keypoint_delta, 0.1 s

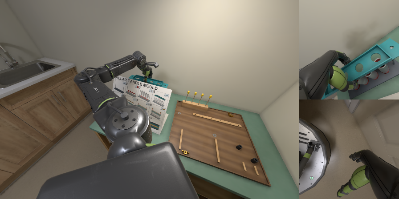R 197 988 -373, -74 67 1, 67 74 -8, 96, tips 15 -12 123, 21 106 124, 4 106 125, -13 107 122, -28 104 102. L -13 403 677, -3 100 1, -39 0 -92, 51, tips 15 -13 124, 23 -79 125, 6 -79 126, -10 -42 56, -22 -42 51. Base. Head 73 42. Camera 1426, 0 67 74, 100 0 0

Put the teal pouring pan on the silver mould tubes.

R500500500500500500500500500t500500500i500500500r500500500 L500500500505500515493500487t501482497i499509499m500510498r500500501l501500500 B500500500
